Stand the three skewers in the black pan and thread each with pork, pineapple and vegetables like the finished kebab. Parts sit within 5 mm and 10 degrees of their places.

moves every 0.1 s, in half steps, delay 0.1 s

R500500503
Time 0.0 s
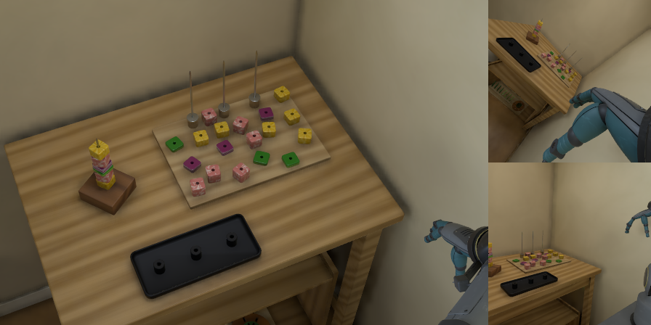C552 R591765407500600500464500593081t513490603i518589604m503590605e553728324

Rm500499500
Ri498500500m500484499
Ri496500500m500463488
Ri496500500m501453468
Ri497500500m502465463
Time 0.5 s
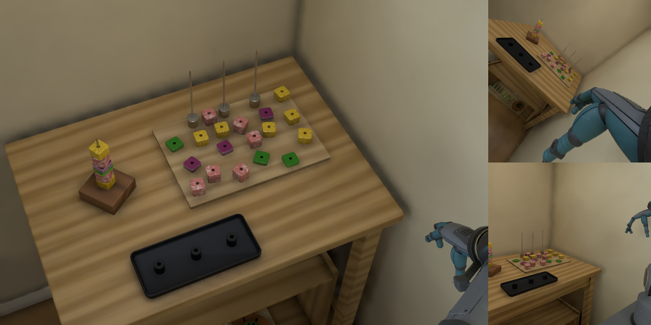C552 R591765407500600500464500593073t513490603i515589604m503561599e553728324

Rm501485474
hold
Rm500499495
Rm500500496
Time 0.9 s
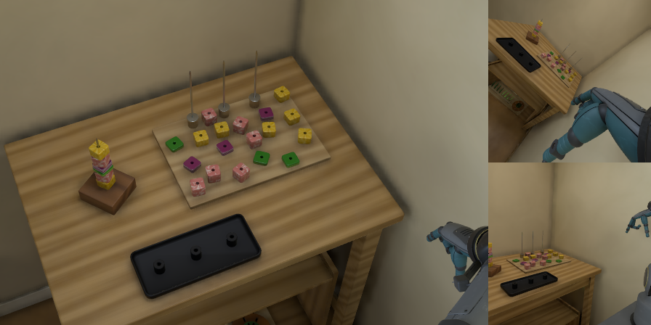C552 R591765407500600500464500593061t513490603i513589604m505537566e553728324

B503500500
B512498502
B525497503
B538495505
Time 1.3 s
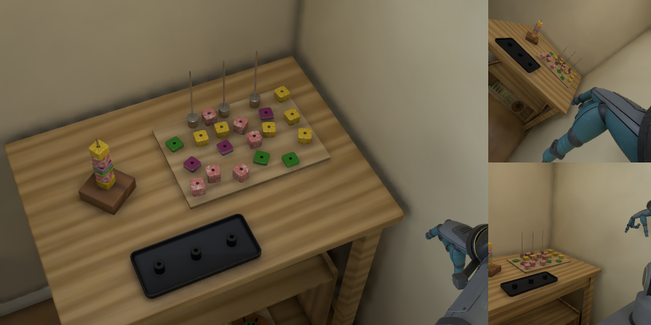C552 R590765409500600500463499593061t513489603i513589604m505537563e553728326

B548494506
R500500503 B556493507
B562492508
B566492508
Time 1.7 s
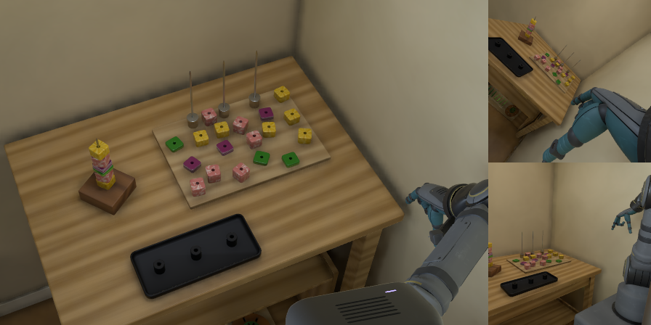C552 R584765430500600500462500592061t513489603i513589604m505537563e548728344

B567492508
B566492508
B561493508
B554494507
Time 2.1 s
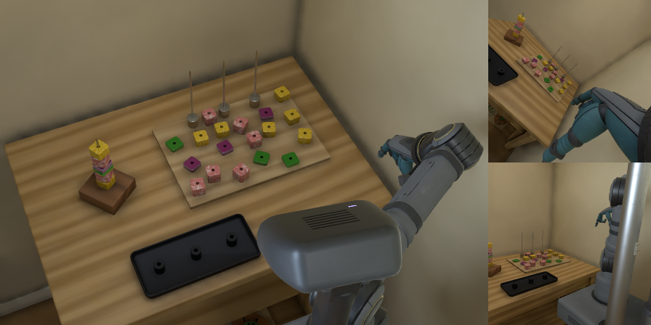C552 R574765457500600500460500591061t513489603i513589604m505537563e541728370

B545495506
B534495504
B522497503
hold
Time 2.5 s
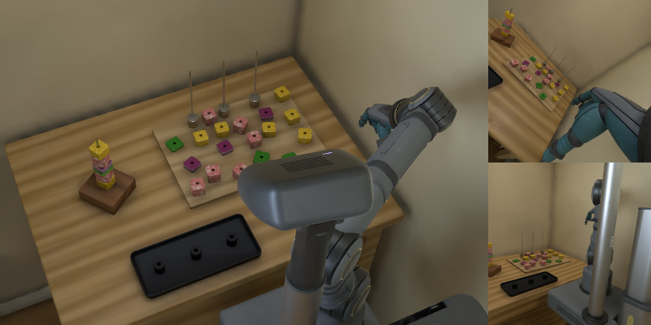C552 R568766475500600500458500591061t513489603i513589604m505537563e535728389

hold
hold
hold
hold
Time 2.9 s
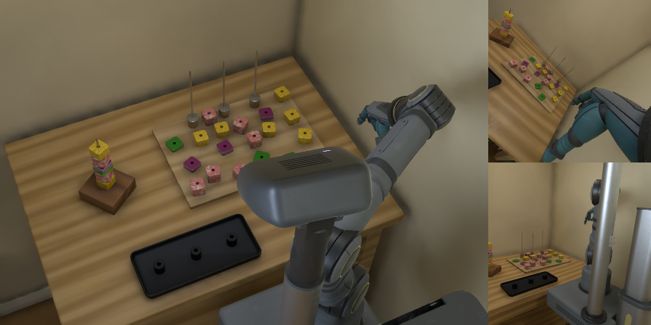C552 R567765475500600500458500591061t513489603i513589604m505537563e535728391

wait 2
R500504503
R500518503e500518500
R500532503e500534500
R501542502e500544500
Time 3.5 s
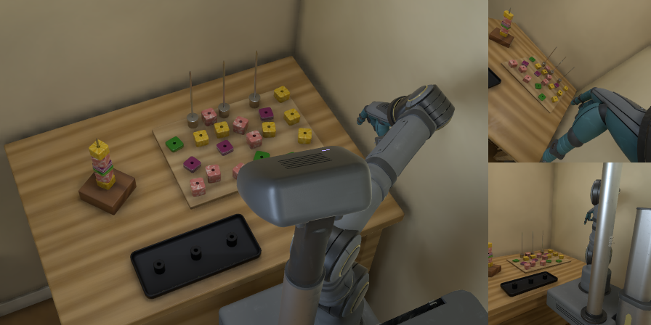C552 R567766475500600500458500591061t513489603i513589604m505537563e535728391

R501536502e500538500
hold
hold
hold
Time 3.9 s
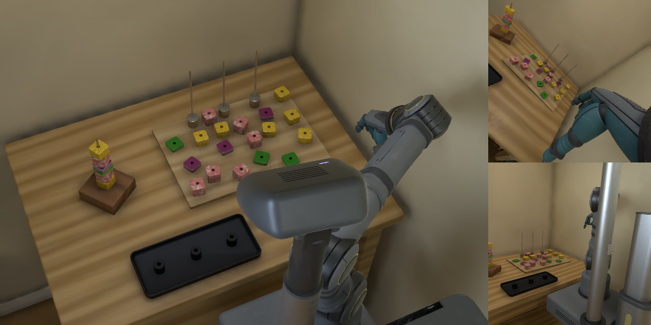C552 R567772475500600500458500591061t513489603i513589604m505537563e535734391

hold
R487516525498502504500t500504501i500497501
R474534549497506508500t500509501i500491501
R457558582492514518500t500512501i500489501
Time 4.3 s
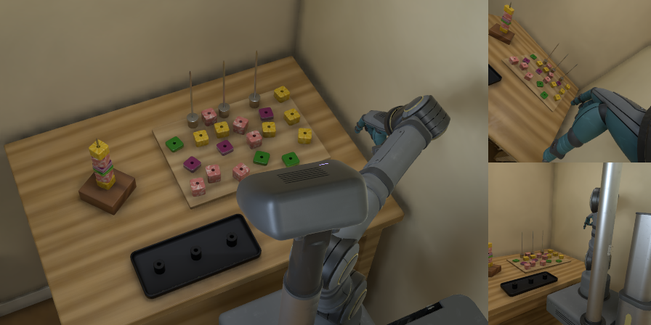C552 R566773476499600500458500591058t513492604i513587605m505537563e535735391

R445576605489520528500t500513500i500487500
R438588621487526537500t500512500i500488500
R433594628487528540500t500504500i500495500
R435596630488530542500t501517499i501483499m500500498
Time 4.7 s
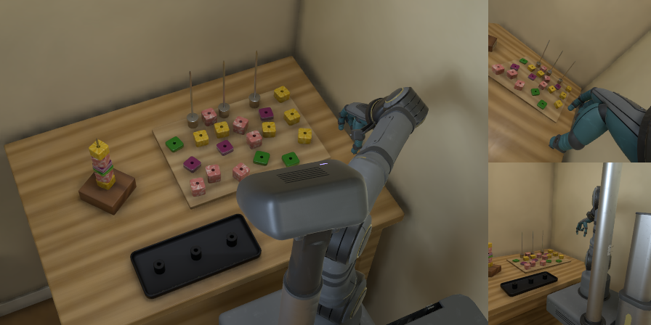C552 R557785493483598494469500595034t513507605i513571605m505537563e541732400

R432596630491530542500t500501500i500498500m500500499
R432596630494528542500t501515498i501485498m500500498
R432594630496526538500t499497500i499505500m500500501
R430590631498520528500
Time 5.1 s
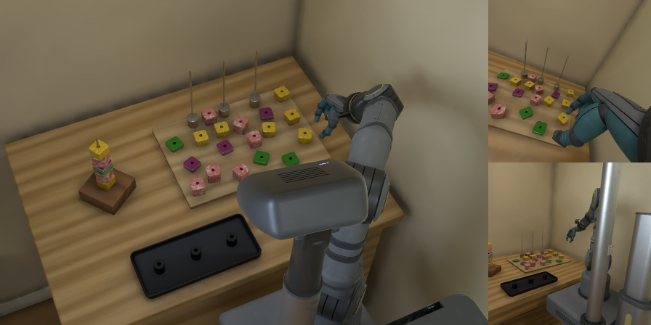C552 R546800514460591493484500599018t514517604i514559605m505537561e550732418

R426584635499514517500
R421576639
R418568641501504504500
R418558644t500499500
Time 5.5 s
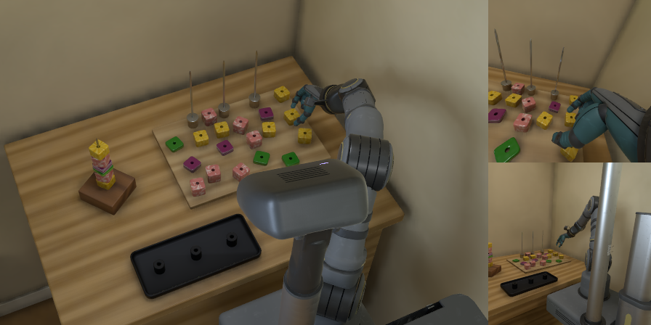C552 R534814535451587494491501600028t513512604i513567605m505537563e556739439

R420550640
R430540624
R441532600
R464520565
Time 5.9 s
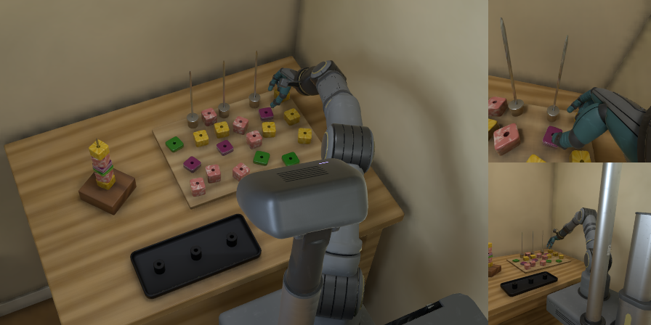C552 R521822557450586494491501600028t513511604i513567605m505537563e552754458

hold
hold
hold
hold
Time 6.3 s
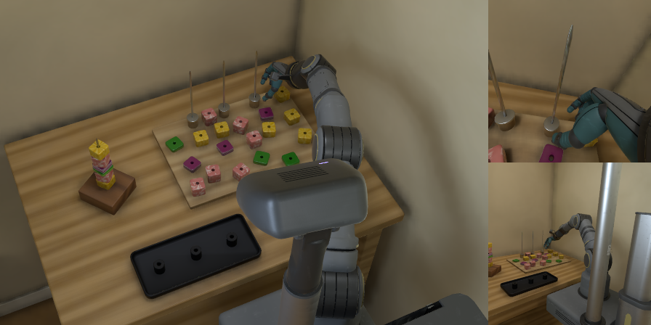C552 R518824563450587495491500600028t513511604i513567605m505537563e549762464

hold
R486508499
R472518498
R463532497
R469538498
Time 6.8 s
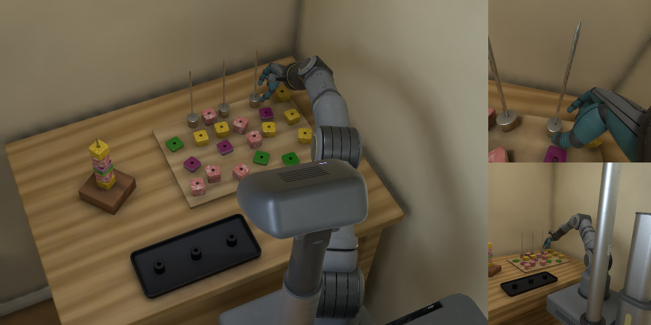C552 R515825563450587496492500600028t513511604i513567605m505537563e548762464

R483530499
hold
hold
R500500500
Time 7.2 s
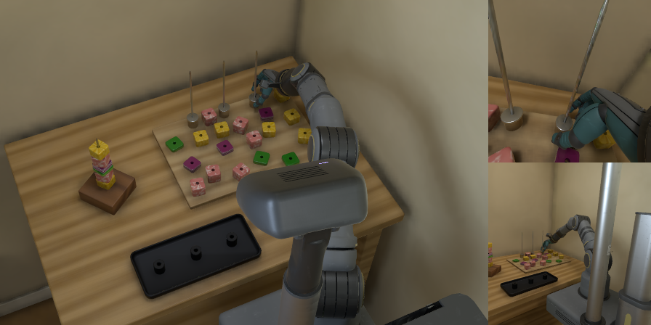C552 R512830563450587496491500600028t513511604i513567605m505537563e547764465

R500500500
hold
Rt500505500i500495500
hold
Rt500505500i500495500
Rt500504500i500495500
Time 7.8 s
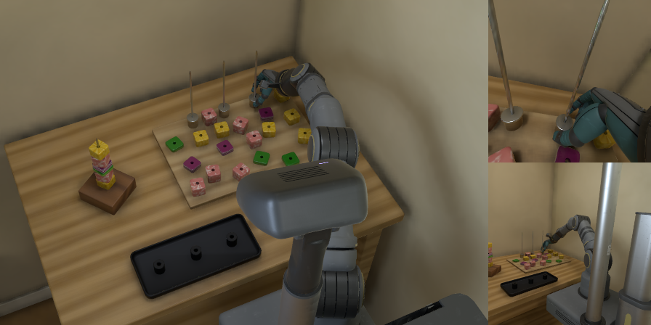C552 R512830563450587496492500600023t513515605i513564605m505537563e547764465

Rt500504500
Rt500504500i500495500
Rt500504500i500495500
Rt500499500i500498500
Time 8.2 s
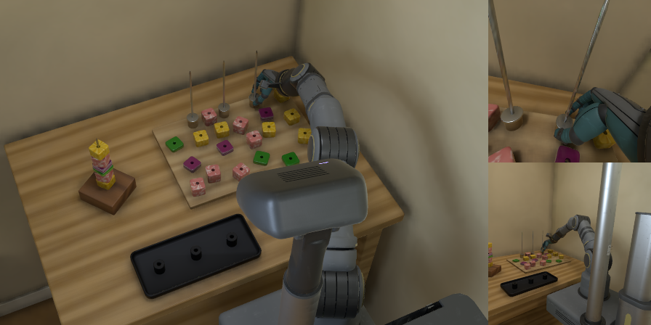C552 R512830563450587496492500600017t513519605i513559605m505537563e547764465

Rt500504499i500497499m500500499
Rt501508498i501493498m500500497
Rt501512497i501490497
Rm500500497
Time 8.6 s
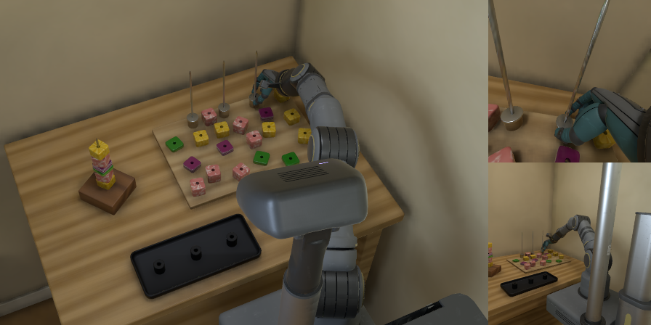C552 R512830563450587496492500600015t513520604i513558605m505537561e547764465

R500498500i501490498m500500497
R500494500
R500490500m500500497
R500484500
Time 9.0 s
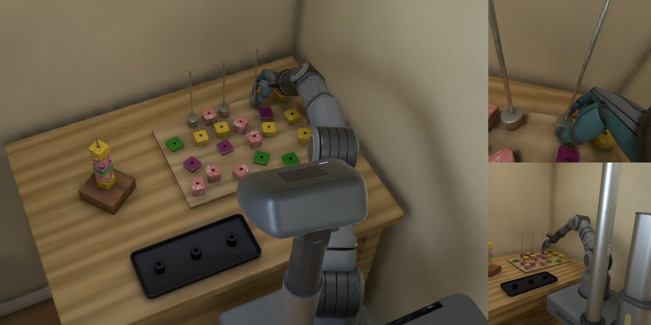C552 R512830563450587496492500600014t513521604i513558605m505537557e547764465

R500484500
Rm500500498
R500494500
hold
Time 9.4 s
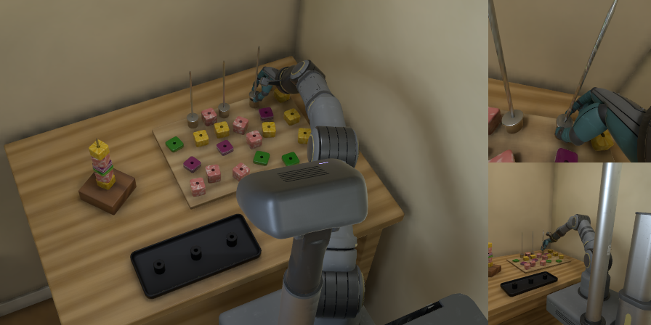C552 R512828563450587496492500600014t513521604i513558605m505537555e547763465

Rm500501498
hold
R500494500
R502476499
R500454497
R496434483
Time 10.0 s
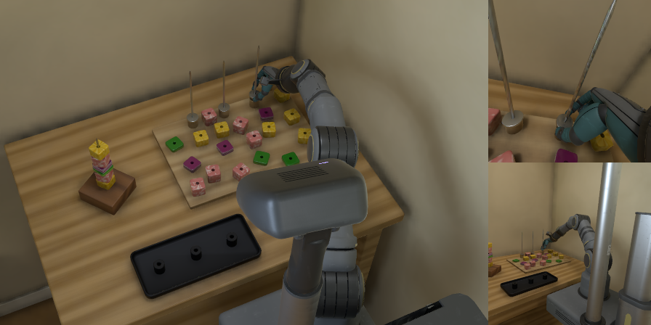C552 R512827563450587496492500600015t513521604i513558605m505538552e547762465

R490428464502498499500
R483442431500492500500
R478464403500486500500
R472484384500472500500
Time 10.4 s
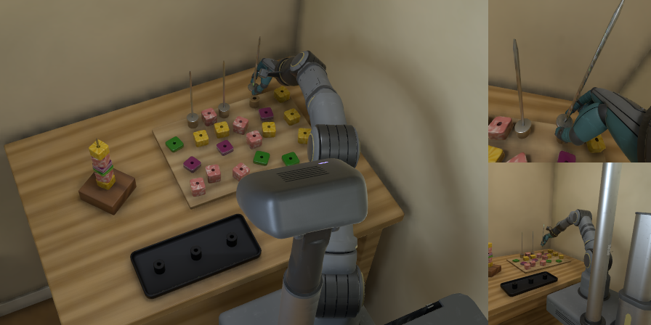C552 R511816558450587496491500600015t513521604i513558605m505538552e546755459

R468494377500462500500
R467500375499452498500
R466500374499446498500
R466500374497442500500
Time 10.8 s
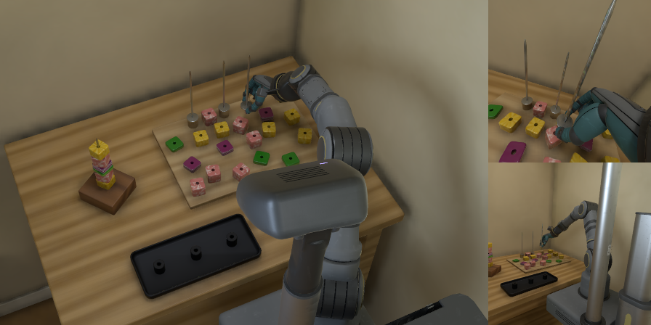C552 R506814538452587487473499596015t513521604i513558605m505538552e549745449

R466500374498442501500
R466500374498442501500
R466500374498442501500t500509498i502489497
R463500374498442501500
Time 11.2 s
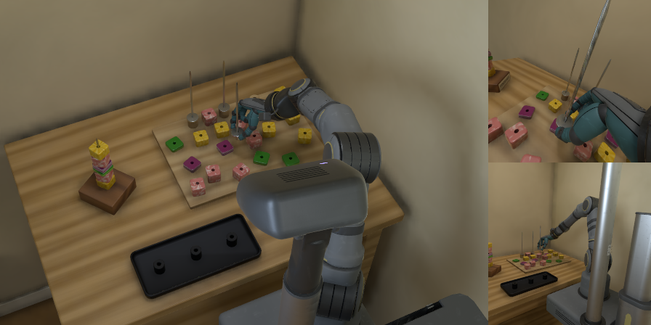C552 R501814517459587473445500583015t513521604i513558605m505538552e551740441

R459500375498442501500
R454500379500444500500
R447500380499444498500
R441502382499442498500
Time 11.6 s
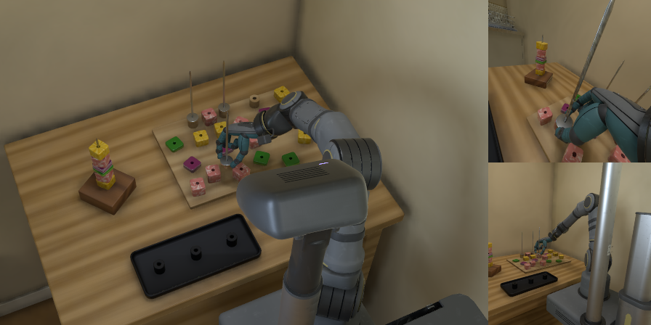C552 R494815497469587461422499562015t513520604i513557605m505538552e549737435

R435504384497442500500
R429504390498442501500
R423504392498444501500
R419504396500444500500
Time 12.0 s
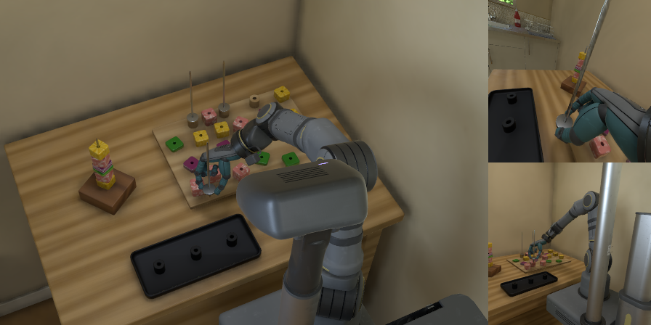C552 R485815477483587453406500534015t512520604i513557605m505538552e546735432

R417506397500446500500
R417510400500452500500
R421516402498460501500
R433524410498474501500
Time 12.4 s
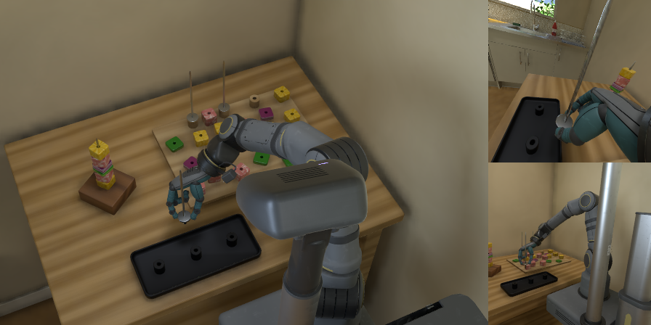C552 R472816460498587451400500504015t512520604i513557605m505538552e542736434

R447532419498484501500
R462536435
R474534451500498500500
R485522471
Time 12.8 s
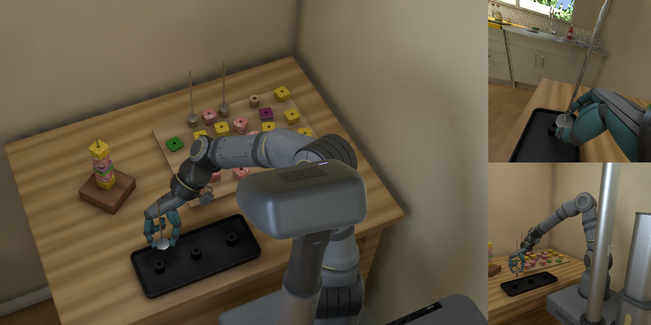C552 R462821446504587450400500491015t512520604i513557605m505538552e538738436

hold
hold
hold
R501500502
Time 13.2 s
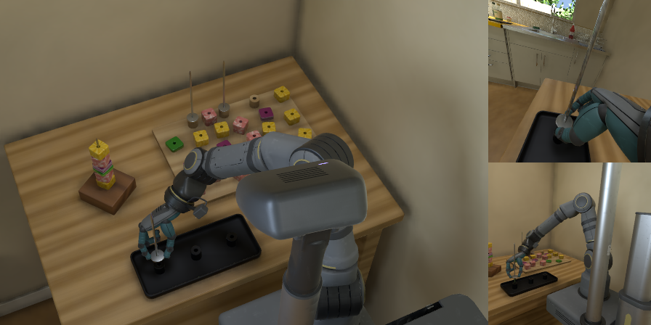C552 R460824442505587450400500491015t512520604i513557605m505538552e537738437

hold
hold
hold
Rt502510498i501490498
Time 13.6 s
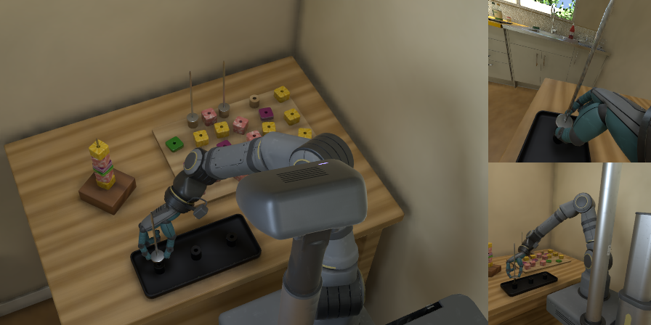C552 R460824442504587450400500491015t512520604i513557605m505538552e537738437

R501498502
hold
hold
R501500502
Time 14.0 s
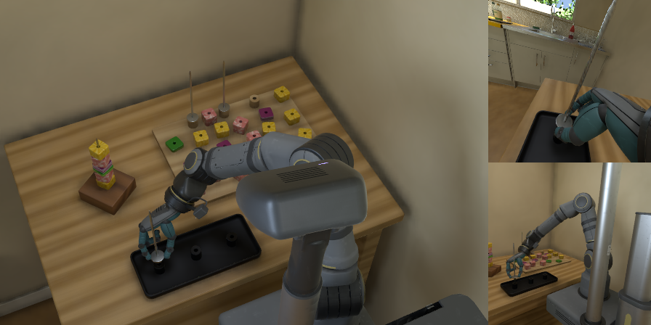C552 R460824442504587450400500491015t513520604i513557605m505538552e537738437

R501504502
R501508502
R501508502
R501506502
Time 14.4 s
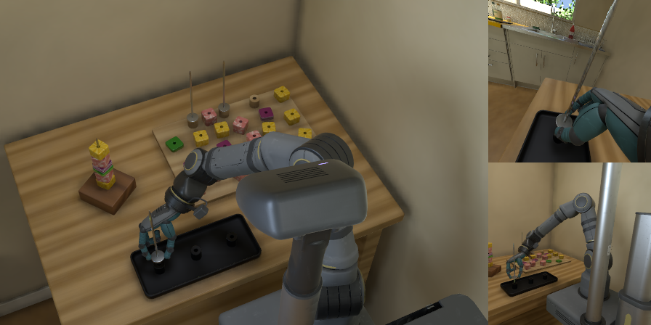C552 R460825442504587450400500491015t514520604i513557605m505538552e537738438

R501504502
R501504502
R501502502
hold
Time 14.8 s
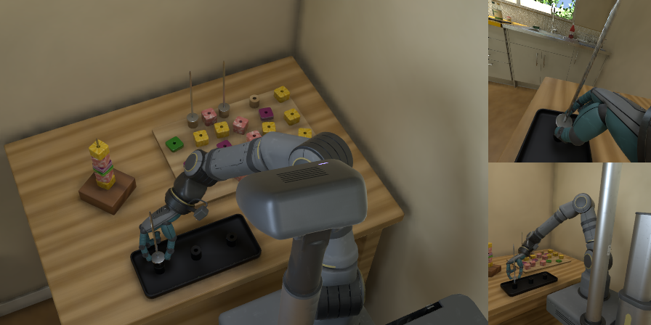C552 R460826442504587450400500491015t514520604i513557605m505538552e537739438

hold
hold
R501502502
R501504502
R501508502
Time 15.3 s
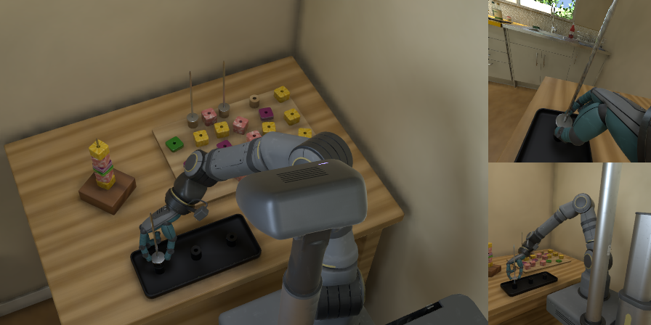C552 R460826442504587450400500491015t514520604i513557605m505538552e537739438

R500510500
R502512499
R502512499
R503514500
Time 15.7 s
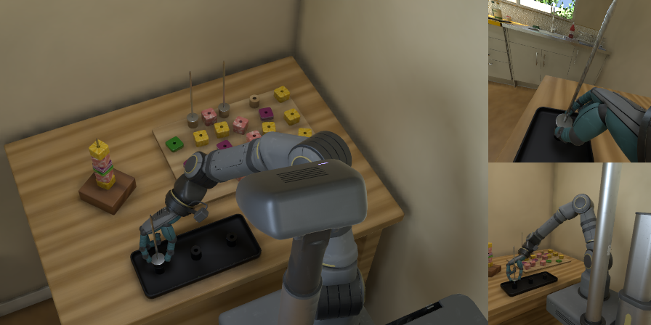C552 R460828442504587450400500491015t514520604i513558605m505538552e537740440

R501514502
R501514502
R501512502
R500508500
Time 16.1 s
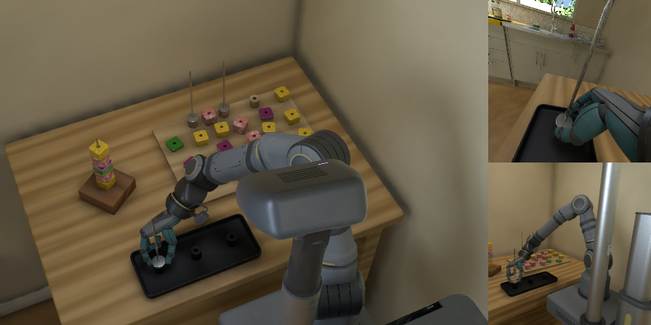C552 R460830442504587450400500491015t514520604i513558605m505538552e536741441

hold
hold
R501500502
hold
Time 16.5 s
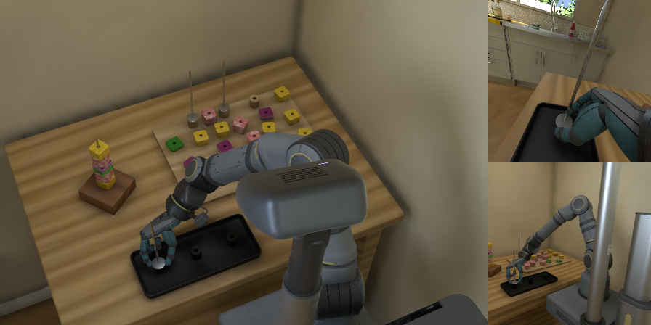C552 R460831442504587450400500491015t514520604i513558605m505538552e536741442

hold
R501500502t500505499i500495499
Rt500499500i500499500
Ri500501500
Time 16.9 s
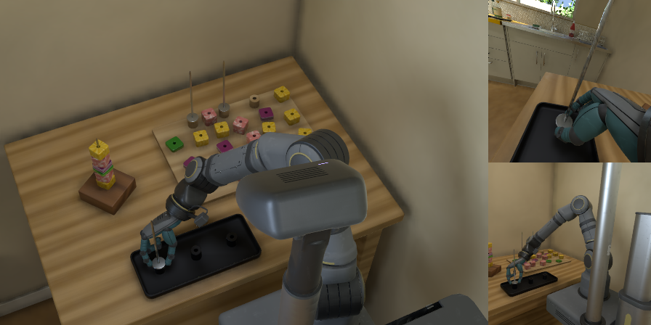C552 R460831442504587450400500491015t513520604i513558605m505538552e536741442

R501498502t500499500i500502500
Rt500498500i500502500
R501496507t500497500i500503500
R501492528500502500500t500493500i500507500m500499504
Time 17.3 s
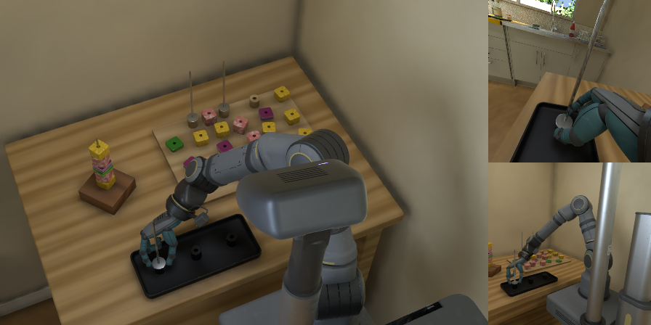C552 R460831442504587450400500491019t513518604i513560606m505538552e536741442

R501486557500506500500m500498506
R511480593500516500500m500498506
R526478623500528500500i500502500m500500505
R546480640500538500500m500501504
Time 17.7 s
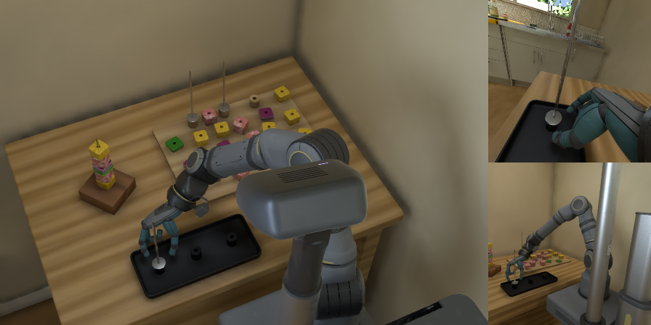C552 R460830450503587450400500494027t513512604i513566606m505536558e536742443

R561482648500544500500
R571484650500548500500
R575484649500548500500m500500501
R577486648500550500500
